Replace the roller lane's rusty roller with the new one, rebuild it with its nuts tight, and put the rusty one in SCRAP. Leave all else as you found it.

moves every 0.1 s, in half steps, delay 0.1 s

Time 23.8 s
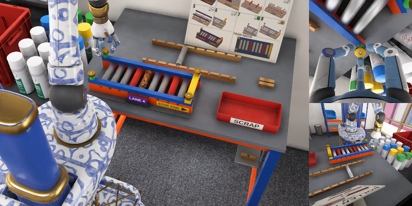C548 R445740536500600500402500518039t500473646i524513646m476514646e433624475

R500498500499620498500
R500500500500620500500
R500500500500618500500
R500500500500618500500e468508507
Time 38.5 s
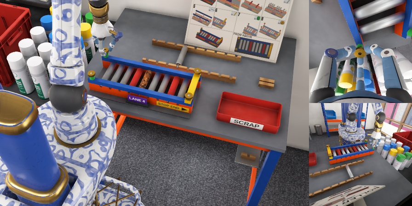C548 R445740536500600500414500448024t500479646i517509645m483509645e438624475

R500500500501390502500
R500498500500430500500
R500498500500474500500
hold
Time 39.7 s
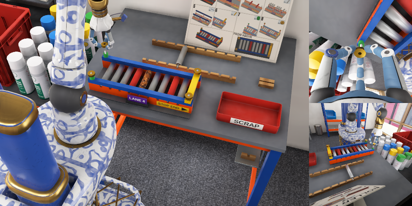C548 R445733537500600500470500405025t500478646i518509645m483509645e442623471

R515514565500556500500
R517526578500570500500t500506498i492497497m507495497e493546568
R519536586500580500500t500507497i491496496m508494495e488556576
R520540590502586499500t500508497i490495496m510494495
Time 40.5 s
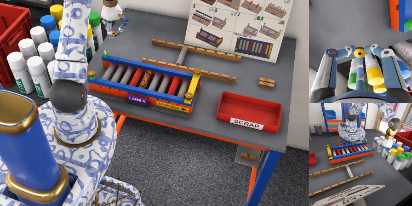C548 R452744569500600499403500475024t500479646i517509645m483509645e440645498

R518550577503580498500
R515548565502568499500
R511544545503550501500
R506536527503530501500
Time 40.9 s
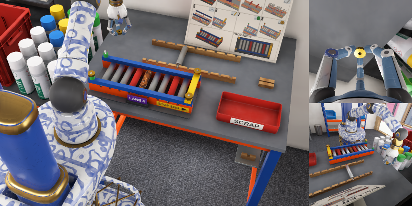C548 R456754585500600499405501532024t500479646i517509645m483509645e440667510

R503520512503514501500
hold
hold
R500498500502500499500
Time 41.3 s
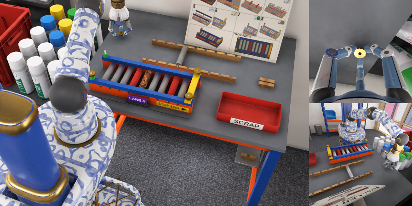C548 R457760589499600500411500545024t500479646i517509645m483509645e441675513

hold
hold
hold
hold
R500508500
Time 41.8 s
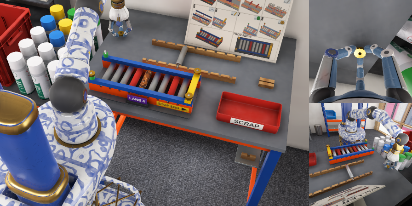C548 R457759589500600500411500545024t500479646i517509645m483509645e441674512

R500516500
R500516500
R500510500t500506497i493497496m508495496
Rt500504498i494498497m506496497
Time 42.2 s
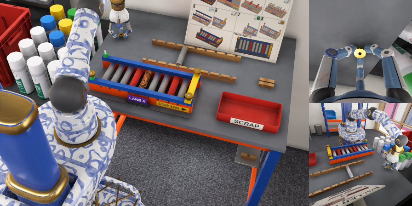C548 R457762589500600500411500545024t500479646i517509645m483509645e441676513

R500502500
Ri494497498
hold
Rt500503499i496498499m505497498
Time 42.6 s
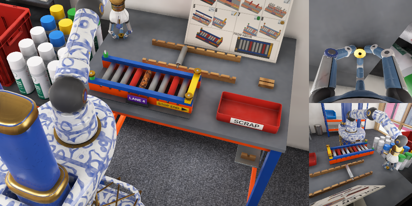C548 R457763589500600500411500545024t500478646i517509645m482509645e441676513

R500500500498506501500t500501499i498499499m502499499
R500500500498512501500t500499500i500500499m499500500
R502500499500514500500t500499500i501501500m499501500
R499500498500514500500t500498500i502501500m498501500
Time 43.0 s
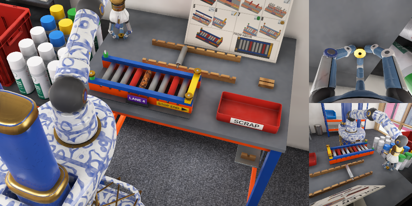C548 R457763589500600500413500549026t500478646i518510645m482509645e441677513

Rt500497500i502501500m498501500
R500500500t500497500i502502500m497501500
Rt500497500i502501500
hold
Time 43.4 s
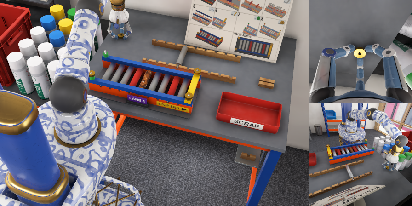C548 R456763589500600500416500554032t500474646i520511645m479511645e441677513

R500496500
R500476500m499501500
R501454497500502500500i501501500m498502500
R498444489500508500500t500500501i502502501m498502501
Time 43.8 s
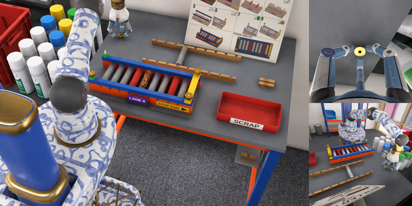C548 R457759589500600500416500554035t500473646i521512646m478511645e441676513

R495446479500514500500i502502501
R489452459500522500500t500499501i502501501m499501501
R487460439499530498500i502501500e469410461
R482462416499538498500m500501500e460400448
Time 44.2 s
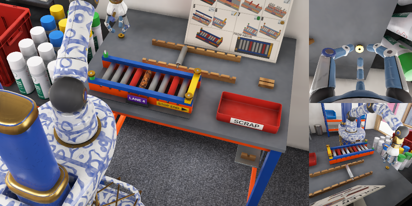C548 R455749583500600501423499564038t500473647i523513646m476513646e439663509

R477462398498546501500
R475462389498548501500
R476462386497550499500
R475464384497550499500
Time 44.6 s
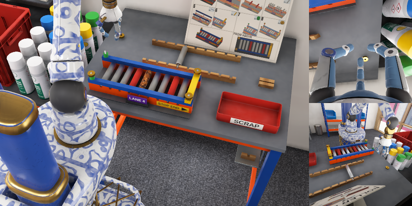C548 R451742565500600501445499583040t500472647i524514646m476514646e431641495

R477466390497548499500
R481474407496542501500
R483484429496532501500
R489498455496520501500
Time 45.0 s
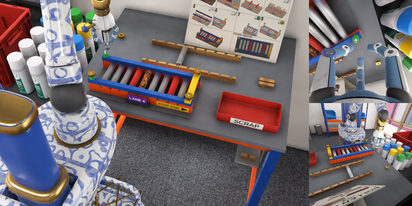C548 R447735542500600502476498597040t500472647i524514646m476514646e427626477

R496506476497510499500
hold
R499502498
hold
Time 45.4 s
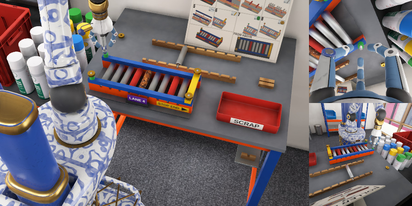C548 R445735536500600500485500599040t500472647i524514646m476514646e426624473

hold
hold
R501518502t500505500i496498500m504498500
R501534502
R498536501e491514523
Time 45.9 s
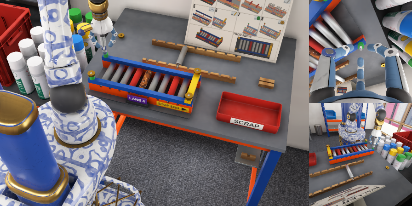C548 R445737536500600500485500599038t500473647i524514646m477514646e426624474

R500528500t500503499i497498499m504498499
R500520500t500501500i499499500m501499500
R502516499t500499500
R500508500
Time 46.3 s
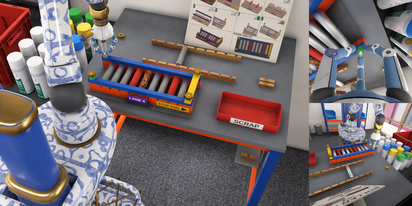C548 R445743536500600500485500599029t500478646i520512646m481511646e425627479

Rt500499500
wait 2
Rt500505500i496498500m504498500
hold
Rt500505500i496498500m504498500
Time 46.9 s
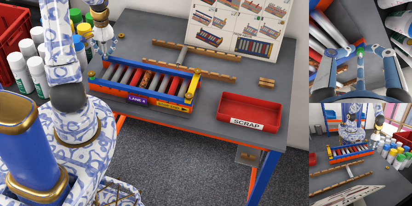C548 R445745536500600500485500599028t500478647i519511646m481511646e425627479

Rt500505500i496498500m504498500
Rt500505500i496498500m504498500
Rt500501500i499500500m501499500
Rt500503498i496497497m505497497
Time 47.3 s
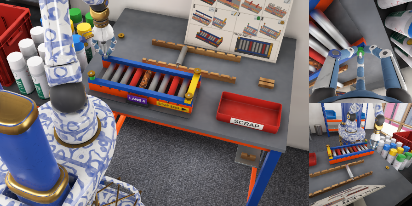C548 R445745536500600500485500599018t500484647i515509646m485509647e425627479

Rt500507496i491495495m510494494
Rt500509495i489493494m512493493
Ri490494495
hold
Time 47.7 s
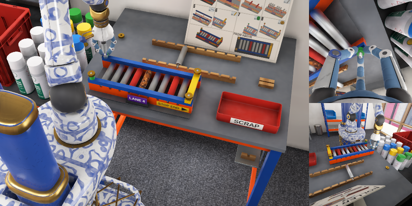C548 R445745536500600500485500599014t500485646i513508645m487508646e425627479

hold
R500484500
R500466500
R500454500
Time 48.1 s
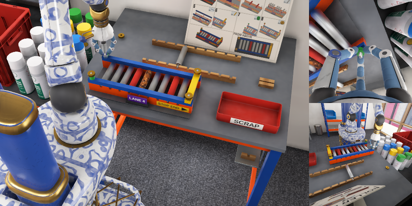C548 R445744536500600500485500599014t500485646i513508645m487508646e425627478

R500454500
R501460504500504500500
R501468512500510500500
R502484528500536500500
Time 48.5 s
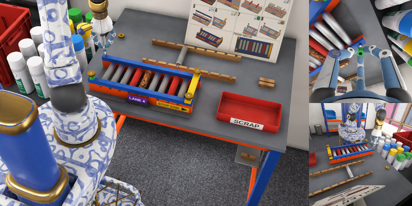C548 R445734536500600500486500599014t500485646i513508645m487508646e425624473

R502502542497564499500
R503518551497582499500
R503526554500588500500
R503530554502590499500e471546551
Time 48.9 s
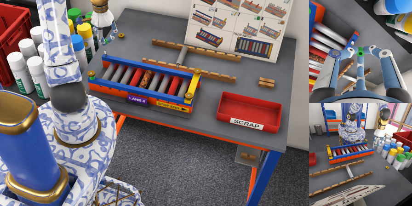C548 R446734544500600499527501596014t500485646i513508645m487508646e422628480

R504532553502592499500e470550552
R504532553502592499500
R503532551502592499500
R503534551502592499500
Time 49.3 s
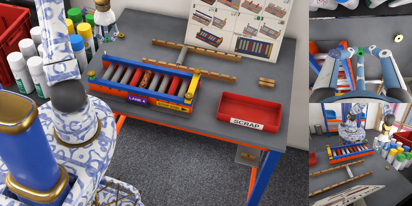C548 R446740555500600499581501559014t500485646i513508645m487508646e416639491

R503534551502592499500m510493495
R505534550502592499500
R502536549502592499500
R501538548502592499500
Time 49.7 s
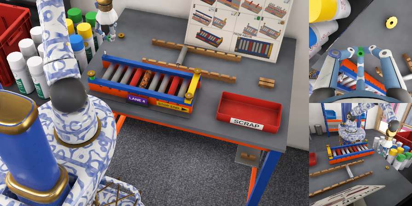C548 R447747566500600499600500494014t500485646i513508645m487508646e414651500

R504540545502590499500
R505540535502576499500e499560527
R504536527502558499500e499548520
R500522514503532501500e500526510
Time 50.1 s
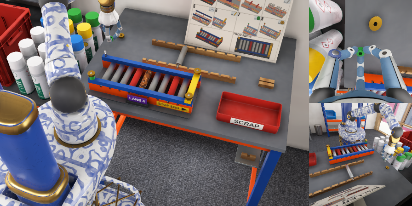C548 R447756576500600499577499436014t500485646i513508645m487508646e413665507

hold
hold
hold
hold
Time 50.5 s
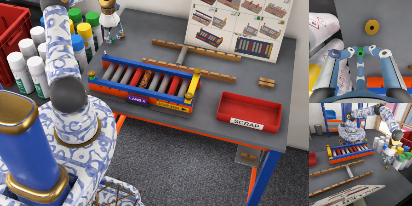C548 R447759578500600500567500426014t500485646i513508645m487508646e413668509

R502508499
R502516499
R500516500
R500510500
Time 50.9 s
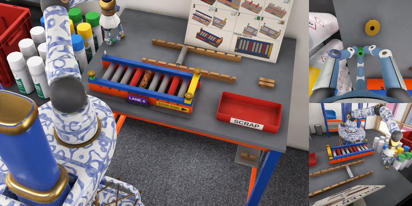C548 R447761578500600500567500426014t500485646i513508645m487508646e413669509

R500506500
hold
R500500500
hold
Rt500506498i493496497m508494496
R500500500500496500500t500502499i497499499m503498499
R500500500500490500500t500499500i501500500m499500500
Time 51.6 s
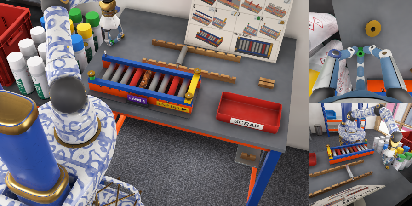C548 R447762578500600500567500426014t500485646i513508645m487508646e413670509

R500500500500486500500i501501500m499501500
R500500500500486500500t500498500i502501500m499501500
Rt500498500i502501500m498501500
Rt500496500i503502500m497502500
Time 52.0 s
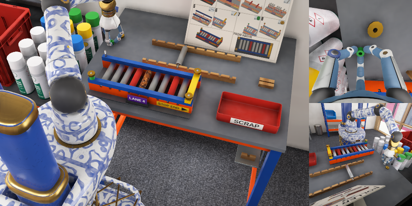C548 R447762578500600500574500432018t500483646i515509646m485509646e414670509

R500500500500498500500m496502500
Rt500497500i503501500m497502500
Rt500498500m498501500
R500494500t500496500i503502500m497502500
